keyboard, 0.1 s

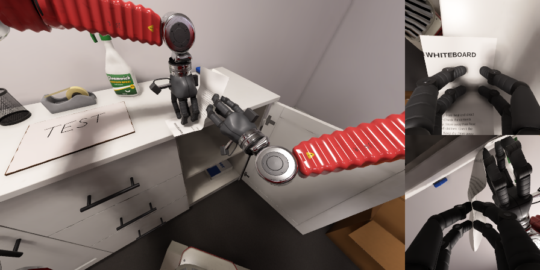R 42 216 361, -45 -8 89, -78 -45 -43, 0, tips 17 -5 148, 18 7 148, -18 7 148, -18 -7 148. L -59 283 383, 0 100 0, -48 0 87, 20, tips 18 18 146, 18 -18 147, -18 -18 147, -18 18 147. Head 16 44. Camera 1118, 0 70 72, 100 0 0

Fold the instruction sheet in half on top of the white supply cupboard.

R> a6 r1 s3 i2 l3
